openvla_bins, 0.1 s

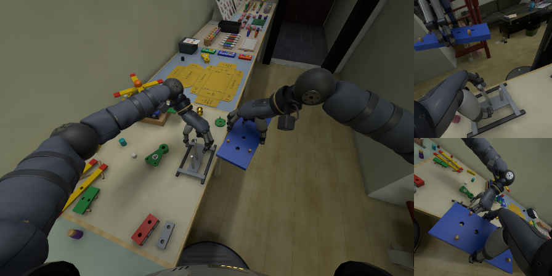R 120 -13 520, 0 63 78, -85 -41 33, 91, tips 16 -7 124, 24 99 125, 7 100 125, -10 43 56, -22 42 51. L -41 33 636, -11 84 53, -95 -24 18, 53, tips 15 -13 124, 24 -81 125, 6 -81 126, -10 -40 67, -22 -39 60. Base. Head 0 52. Camera 621, 0 -62 -78

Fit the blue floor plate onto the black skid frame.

128 128 128 128 128 128 201 128 128 128 128 128 128 128 128 128 128 128 128 128 128 128 128 133 135 128 128 128 141 128 128 128 128 128 128 128 128 128 128 128 128 128 128 128 128 128 128 128 128
